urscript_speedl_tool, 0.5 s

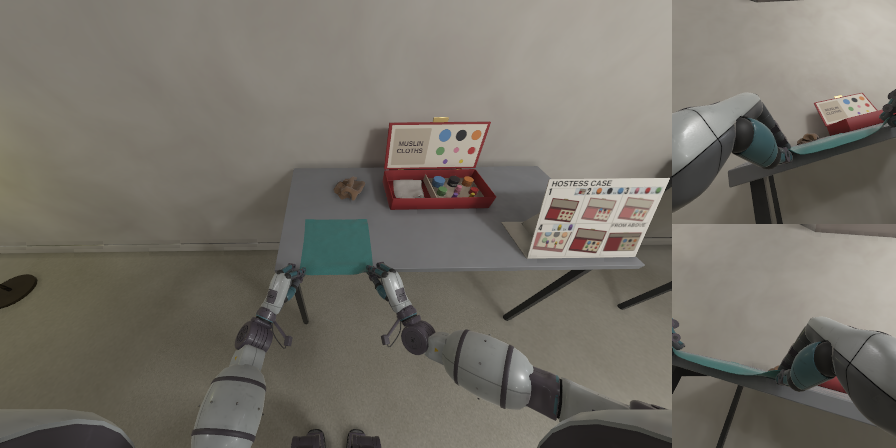R 126 715 417, -47 43 77, 0 -88 48, 0, tips 21 50 154, 25 67 156, 9 54 86. L -126 720 414, 46 44 77, 1 86 -50, 0, tips 20 -46 155, 25 -63 155, 8 -54 87. Base. Head 0 48. Camera 732, 0 74 67, 100 0 0

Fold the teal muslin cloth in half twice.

speedl(in_tool([0.001, 0.027, -0.007, 0.11, 0.00, 0.06]), a=5) # right
rq_move(255) # right
set_thumb([0.000, 0.000, 0.000]) # right
set_index([0.000, 0.000, 0.000]) # right
set_middle([0.000, 0.002, -0.011]) # right
speedl(in_tool([0.003, -0.032, -0.009, -0.11, 0.00, -0.06]), a=5) # left
rq_move(255) # left
set_thumb([0.000, 0.000, 0.000]) # left
set_index([0.000, 0.000, 0.000]) # left
set_middle([0.000, 0.000, -0.010]) # left
set_base([0.000, 0.000, 0.000])
set_head([0.00, 0.00])
